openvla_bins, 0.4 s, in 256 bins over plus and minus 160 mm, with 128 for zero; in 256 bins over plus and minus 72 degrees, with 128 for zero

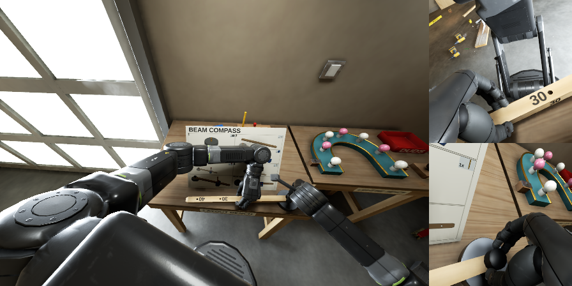R 325 225 608, 1 68 73, 67 -55 50, 30, tips 16 23 125, 24 68 125, 6 68 125, -10 43 56, -22 42 51. L 105 242 620, -28 66 70, 1 -72 69, 18, tips 15 -30 124, 23 -63 125, 7 -63 125, -10 -43 56, -22 -42 51. Base. Head 25 47. Camera 657, 0 -68 -73

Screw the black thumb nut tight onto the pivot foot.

128 129 128 127 76 72 104 127 125 128 128 131 128 128 132 128 128 126 134 128 126 133 128 128 128 128 128 128 10 128 128 128 128 128 128 128 128 128 128 128 128 128 128 128 128 128 128 128 128
